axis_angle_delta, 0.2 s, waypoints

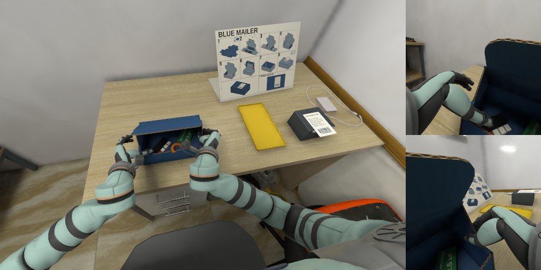R 474 -99 97, 79 28 -54, 40 -91 10, 0, tips 13 31 104, 17 44 106, 3 41 105. L 461 116 101, 63 -53 -56, -68 -73 -7, 72, tips 13 3 105, 18 -84 104, 3 -79 105. Base. Head -12 47. Camera 147 -17 572, 55 -14 -82, -20 -98 3

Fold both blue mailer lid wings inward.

right position: 0.0 0.1 -0.2; rotation: -0.17 0.67 0.72 0.6; thumb: -0.1 1.8 -0.7; index: -0.1 -1.8 -0.8; middle: 0.0 -0.2 -0.1
left position: -0.7 1.7 0.8; rotation: 0.33 0.54 -0.77 14.2; gripper: 8.1; thumb: 0.0 0.7 -0.1; index: 0.0 -0.2 0.1; middle: 0.0 -1.1 0.0
base: 0.0 0.0 0.0
